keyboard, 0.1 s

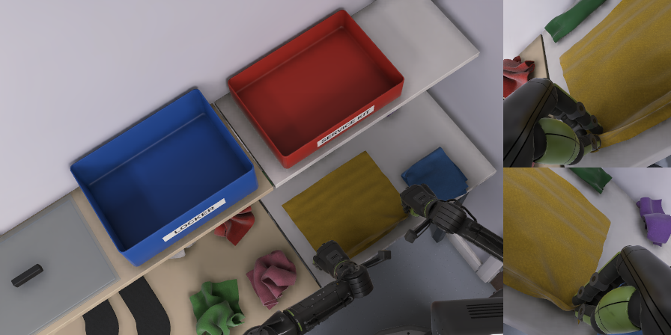R 255 1907 619, -1 100 3, -54 -3 84, 0, tips 13 40 125, 22 49 125, 4 50 126, -12 47 122, -27 49 109. L 41 1907 480, -2 100 3, 55 4 -84, 0, tips 16 -42 125, 24 -52 126, 5 -51 125, -13 -46 122, -28 -49 109. Base. Camera 1932, -9 92 37, 100 10 0

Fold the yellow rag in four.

R> a1 f2 w1 L> f2
